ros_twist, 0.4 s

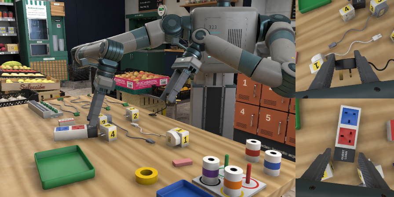R 475 -534 61, 10 -29 -95, -94 -33 0, 67. L 428 -262 134, 34 -49 -80, -90 -42 -13, 47. Camera 1394 -271 364, -97 -6 -23, -6 100 0

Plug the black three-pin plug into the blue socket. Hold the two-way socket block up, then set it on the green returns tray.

right_twist: {linear: {x: 0.002, y: -0.005, z: -0.068}, angular: {x: 0.00, y: 0.00, z: 0.00}}
right_gripper: {position: 0.067}
left_twist: {linear: {x: 0.000, y: 0.000, z: 0.000}, angular: {x: 0.00, y: 0.00, z: 0.00}}
left_gripper: {position: 0.037}
